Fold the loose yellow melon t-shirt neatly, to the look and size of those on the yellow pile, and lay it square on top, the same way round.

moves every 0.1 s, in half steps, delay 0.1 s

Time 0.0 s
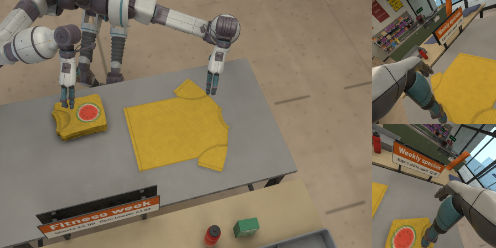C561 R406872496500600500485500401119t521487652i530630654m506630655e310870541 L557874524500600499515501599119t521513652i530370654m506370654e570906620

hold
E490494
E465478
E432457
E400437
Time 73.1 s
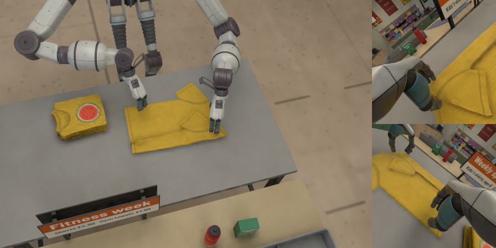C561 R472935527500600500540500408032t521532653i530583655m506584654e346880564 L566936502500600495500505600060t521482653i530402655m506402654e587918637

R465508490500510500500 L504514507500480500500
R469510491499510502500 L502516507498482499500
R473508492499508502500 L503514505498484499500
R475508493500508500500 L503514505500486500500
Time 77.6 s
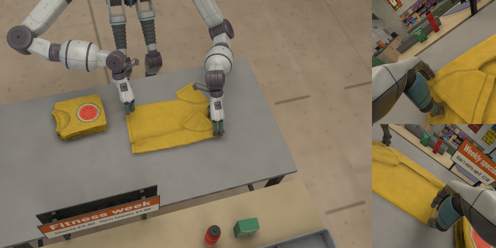C561 R459939523500600500528500404032t521532653i530583655m506584654e338878570 L567945504501600495473505596090t521498653i530388655m506387654e581924641

Lm500502500
hold
L500504500
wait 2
L500498500
L500492500
L498486506
L497480512
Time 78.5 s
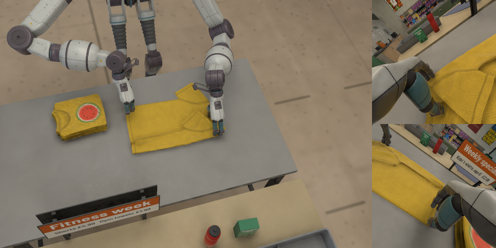C561 R459939523500600500528500404032t521532653i530583655m506584654e338878570 L567944504501600495473505596088t521498653i530389655m506389655e581924641

L493476517i500497500m500497500
L493476519t500504500i500494500m500494500
L490474522i500494500m500494500
L490476522
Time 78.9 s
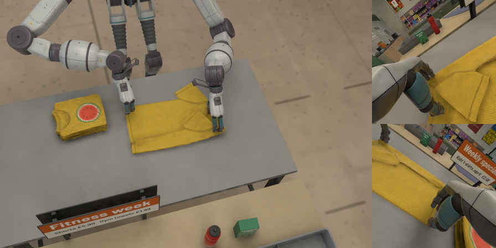C561 R459939523500600500528500404032t521532653i530583655m506584654e338878570 L566939508502600494473506596092t521498653i530386655m506386655e582924642

L494486515t501501500
hold
L500500500
hold
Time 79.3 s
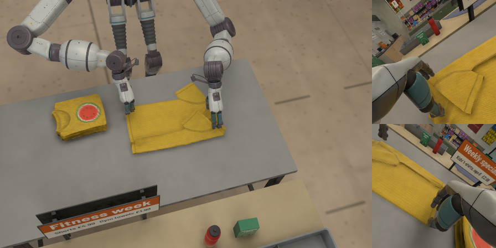C561 R459939523500600500528500404032t521532653i530583655m506584654e338878570 L564936511502600494473506596099t521502653i530382655m506383655e583924644

hold
hold
L494488515502498501500t500496500i500502500m500503500
L488478528t500493500i500506500m500507500
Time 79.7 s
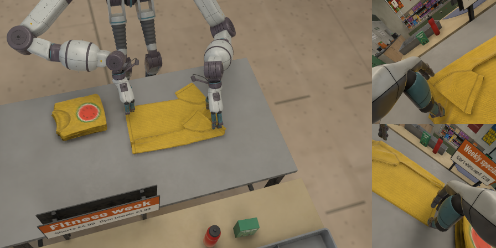C561 R459939523500600500528500404032t521532653i530583655m506584654e338878570 L564936511501600495473506596098t521502653i530382655m506383655e583924643

L484474535502500501500t500490500i500509500m500510500
L481478538504500501500t500489500i500510500m500511500
L480484542t500489500i500510500m500511500
L478488546t500489500i500510500m500511500
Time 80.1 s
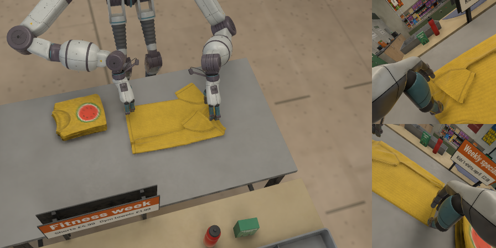C561 R459939523500600500528500404032t521532653i530583655m506584654e338878570 L560930519501600496472504596076t522490653i530393655m506394655e584924646

L478492548502500501500t500490500i500511500m500511500
L477494550504500501500t500491500i500511500m500511500
L475500551t500491500i500511500m500511500
L474502553t500491500i500511500m500506500
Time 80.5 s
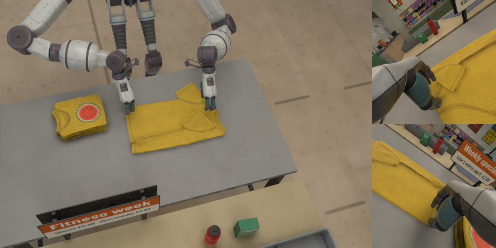C561 R459939523500600500528500404032t521532653i530583655m506584654e338878570 L556929530501600497472503596050t522478653i530406655m506408655e585926652

L474506553504500501500t500491500i500506500m500505500e506504535
L476508554t500497500i500505500m500504500e507504533
L477510552504500501500t500497500
L477514552i500503499m500501499
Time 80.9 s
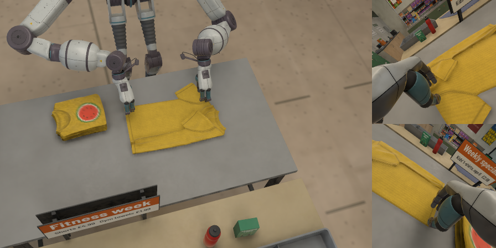C561 R459939523500600500528500404032t521532653i530583655m506584654e338878570 L550930541500600498472502596034t522470653i530415655m506415655e586927660

L478512548t500493498i500505498m500502499
L480516548t500499500i501500500m500501500
L481516544502500501500
L482516541i500497501m500499501
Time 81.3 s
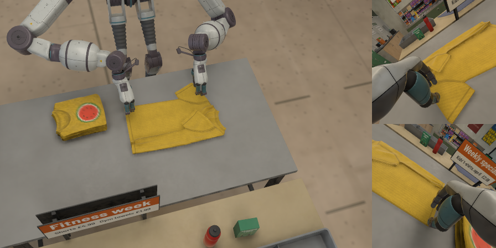C561 R459939523500600500528500404032t521532653i530583655m506584654e338878570 L546933552500600499472501596028t522467653i530418654m506417654e586930669

L485516537
L486514535
L487514532
L487514530
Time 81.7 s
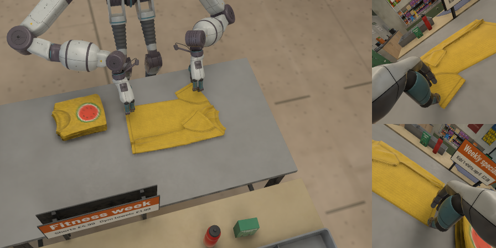C561 R459939523500600500528500404032t521532653i530583655m506584654e338878570 L542936560500600499472501596032t521468653i530416655m506416655e586931676

L490510526
L491508523
L495506511
hold
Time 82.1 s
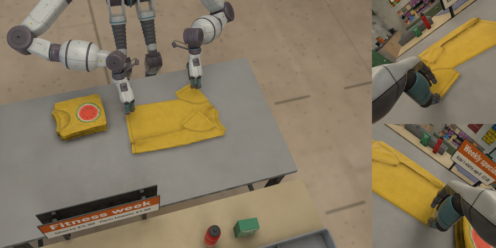C561 R459939523500600500528500404032t521532653i530583655m506584654e338878570 L540939565500600499472500596032t521468653i530416655m506416655e585931682

L500500500
hold
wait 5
R499508502 L500506500
R499516504 L502512501
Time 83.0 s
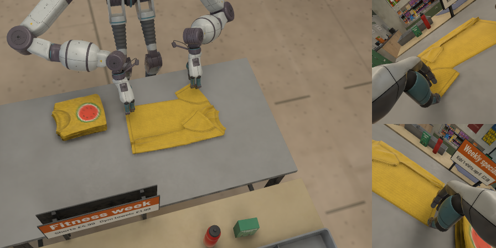C561 R459939523500600500528500404032t521532653i530583655m506584654e338878570 L540939565500600500472500596032t521468653i530416655m506416655e585932682

R499522504 L502516501502502501500
R501522504 L502516499
R501522504 L501516498
R499518504 L501514498
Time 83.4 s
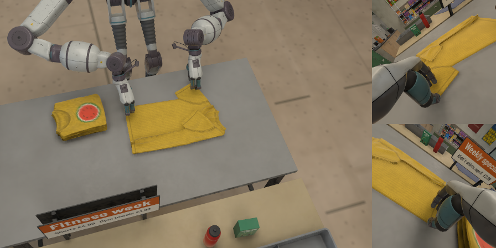C561 R459943524500600500528500404032t521532653i530583655m506584654e338880571 L541942565499600501473499596032t521468653i530416655m506416655e585932684

R498510501 L500508500
hold
hold
hold
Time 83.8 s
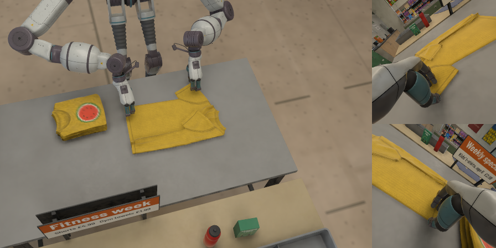C561 R459945524500600500528500404032t521532653i530583655m506584654e338881571 L541944565499600501473499596032t521468653i530416655m506416655e585932685

R500502500 L500502500
R500504500 L500504500501500498500
R500506500 L500506500
R500506500 L500506500
R500508500 L500506500
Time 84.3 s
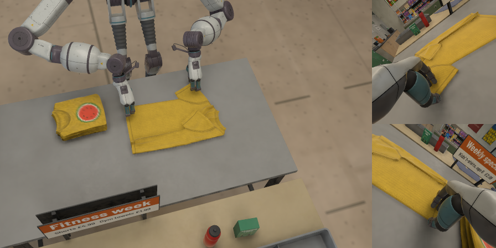C561 R459946524500600500528500404032t521532653i530583655m506584654e338882571 L541944565500600501473499596032t521468653i530416655m506416655e585932685

R500508500 L500506500
R500506500 L500506500
R500506500 L500508500
R500508500
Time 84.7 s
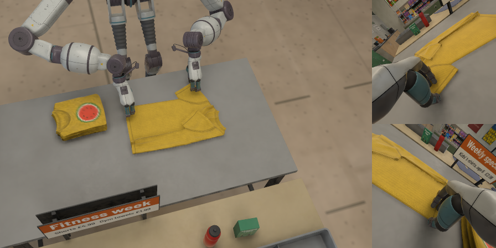C561 R459947524500600500528500404032t521532653i530583655m506584654e338882572 L541945565500600500473500596032t521468653i530416655m506416655e584932685

L500506500
R500506500
Ri500501499
hold
Ri499501500
hold
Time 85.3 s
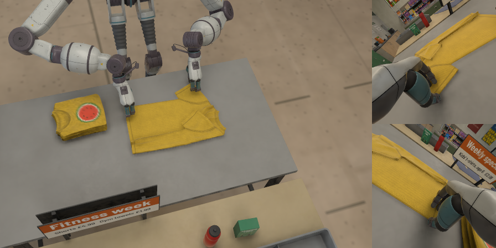C561 R459947524500600499528499404031t521532653i530584654m506584654e338882572 L541945565500600500473500596031t521468653i530416654m506416655e584932685

Rm500500501
hold
Lm500500499
Rt500502500i501500500m500499500 Lt500498500i501501500m500502500
R501506498t500505500i501496500m500495500 Lt500494500i500504500m500505500
R501506496
R502506494t500505500i500496500m500495500 Lt500495500i500504500m500505500
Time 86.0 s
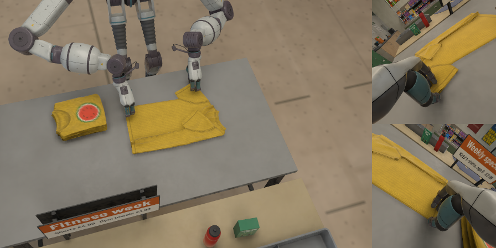C561 R459947524500600499528499404026t521534653i530582654m506581654e338882572 L541945565500600500473500596026t522465653i530418654m506419654e584932685

R502506494t500505500i500496500m500495500 L500508500t500495500i500504500m500505500
R502506494i500496500m500495500 Li500504500m500505500
R502506492t500505500i500496500m500495500 Lt500495500i500504500m500505500
R502506492t500505500i500496500m500495500 L500506500t500495500i500504500m500505500
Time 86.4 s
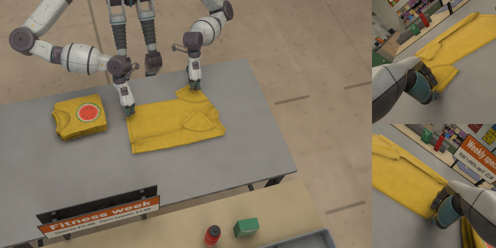C561 R459947523500600500528499404016t521539653i530576654m506574654e338883571 L541945565500600500473500596015t522460653i530423654m506425654e584932685

R502506494t500505499i500497500m500496500 Lt500495500i500504500m500505500
R502508494t500506499i500497500m500496500 Lt500495500i500504500m500505500
R502506492t500506499i500497500m500495500 Lt499495500i500504501m500505500
R501506496t500504500i500497500 Lt499495500i500504501m500505500
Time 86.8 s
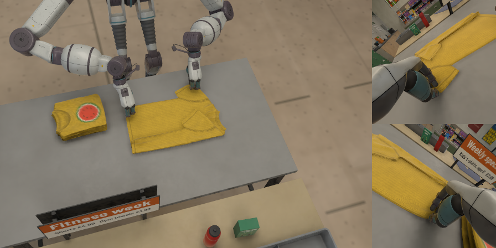C561 R460947521500600500528500404006t521544653i530571654m506569654e339883571 L541945565500600500473500596004t522454654i530428654m506431655e584932685

Rt500503501i500498501m500496501 L499508502t500495500i500505500m500505500
R500508500t500503501i500498501m500496501 Lt500494500i500507500m500506500
Rt500505500i500497501m500496500 L499508502t500493499i500507499
R499508502t500507499i500495500m500496500 L502508501t501486495i500509496m500505497
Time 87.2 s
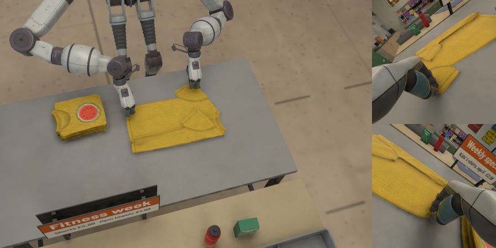C561 R460947521500600499528499404000t521547654i530568655m506564655e339883571 L541945565500600500473500596000t521451655i530433656m506436656e584932685

Rt500508499i500494500 Lt503471489i499518492m501510495
Rt500504499m500499500 L500506500t505460481i499524488m501513492
Rt501516495i499491497m500495498 Lt505461482m501513493
Rt503529488i499482492m501491495
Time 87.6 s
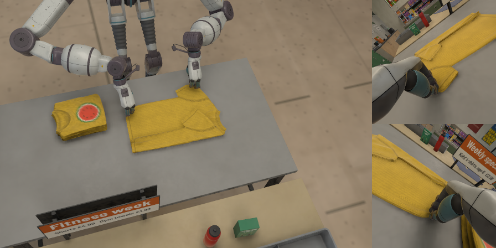C561 R460947521500600499528499404000t522548655i530565656m506562655e339883571 L541945565500600500473500596000t521447653i529438654m504437655e584932685

Rt504539482i499476488m501487493
hold
hold
R500506500
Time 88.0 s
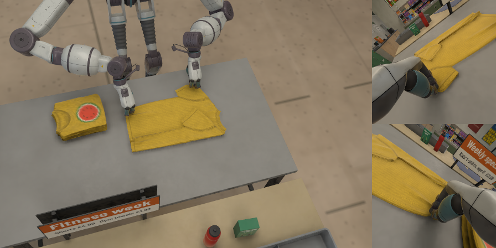C561 R460947521500600499528499404000t519555652i529563655m504558653e339883571 L541945565500600500473500596000t520447653i529437654m503438654e584932685

R500504500m503492495 L502502501
R498502499502502501500 L501498502500500500500
R498498499 L501494504
R500494500 L498490506
R499490502m500490495 L498488508
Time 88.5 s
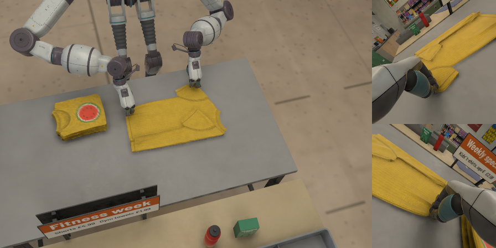C561 R460947521500600500527500404000t520555653i529564655m507559653e339883571 L541945565500600500473500596000t520447653i529437654m503438654e585932686

R500490500 L498486508
R498488499 L498486508
R500488500502500501500m503492495 L497488510
R499488498 L497490510
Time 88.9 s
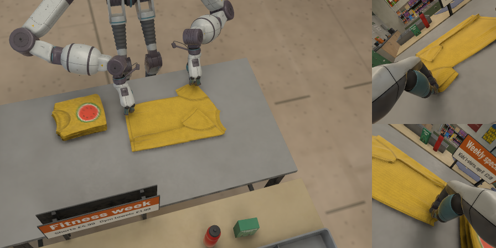C561 R460945521500600500527500404000t519556652i529564655m504558653e339882570 L540942567500600500473500596000t520447653i529437654m503438654e585932686

R499490498 L497490510
R499492498 L498490508
R500494500 L498492506
R500496500
